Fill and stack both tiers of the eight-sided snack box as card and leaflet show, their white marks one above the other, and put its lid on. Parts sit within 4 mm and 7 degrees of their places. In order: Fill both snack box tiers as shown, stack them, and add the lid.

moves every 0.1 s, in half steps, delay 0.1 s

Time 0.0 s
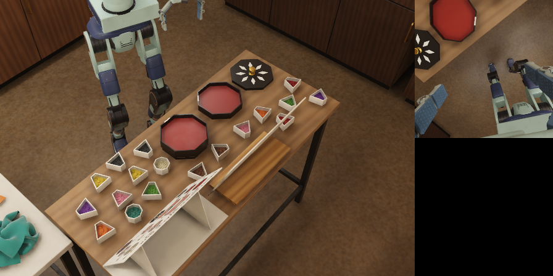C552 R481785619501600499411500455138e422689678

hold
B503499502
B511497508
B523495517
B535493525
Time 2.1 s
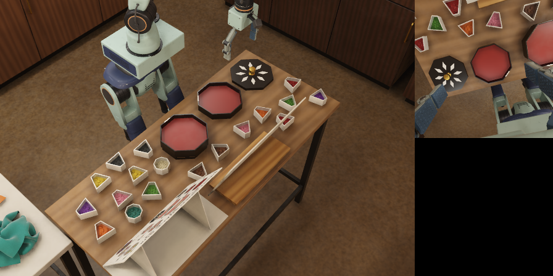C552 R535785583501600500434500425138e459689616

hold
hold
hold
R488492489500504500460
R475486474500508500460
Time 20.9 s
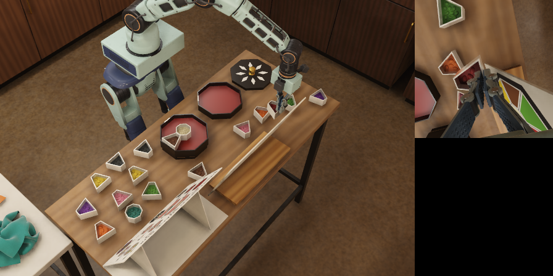C552 R571833551501600500572499431002e498719582

R378498454500498503500
R380500456
R380500456501498501500
R380498456501498501500
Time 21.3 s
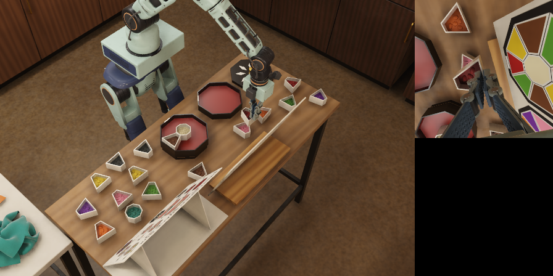C552 R544833541500600500573500432002e483709579

R380498456501498501500
R381500457499498501500
R381500454499498501500
R388500458
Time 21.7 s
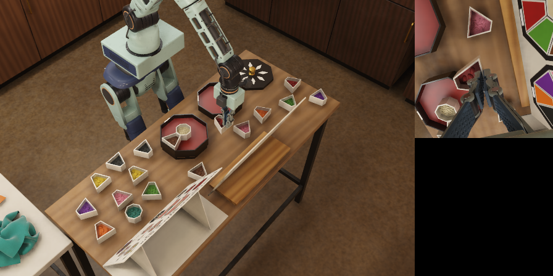C552 R518833532501600500574499433002e470704577

R403502463
R434512477
R466518487
R489514495
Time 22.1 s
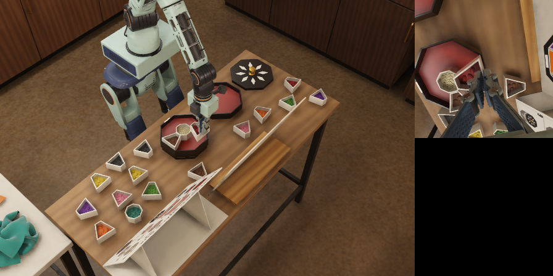C552 R500834525501600500574499433002e463703575

hold
hold
R500500500
hold
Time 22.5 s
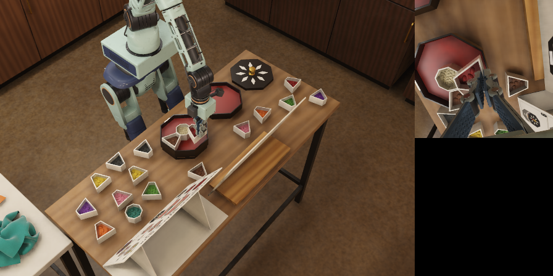C552 R499836525500600499574500433002e463703574

R499506499500498500500
R499512499
R500524500
R500532500
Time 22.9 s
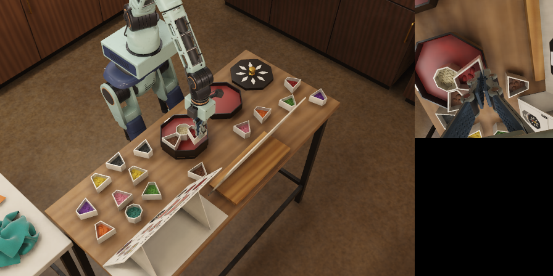C552 R499839524500600500575500434002e464704573

R500536500
R500536500
R500528500
R500516500
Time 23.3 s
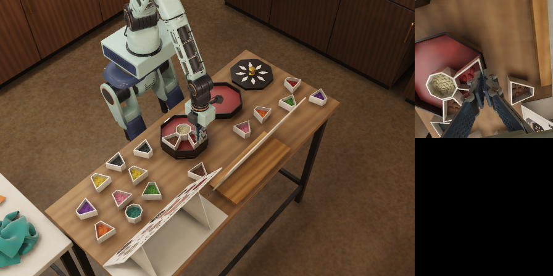C552 R499846524500600500575500434002e466708569

R500506500
hold
hold
R499502501500498500514
hold
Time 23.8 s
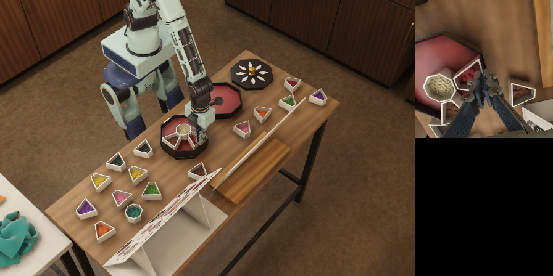C552 R499847524500600499575500434002e466708568

hold
hold
hold
hold
R500494500
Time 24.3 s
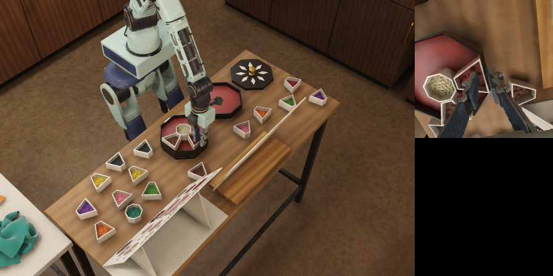C552 R499847524500600499576500435020e466708568

R500482500
R500468494500502500500
R497458486500504500500
R492466468500506500500
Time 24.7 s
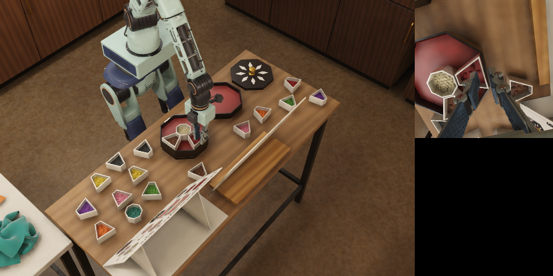C552 R498841523500600499575500434020e464706571

R487486444501510499500
R484516427503514500500e506532459
R482542414501516501500
R485550428500514500500
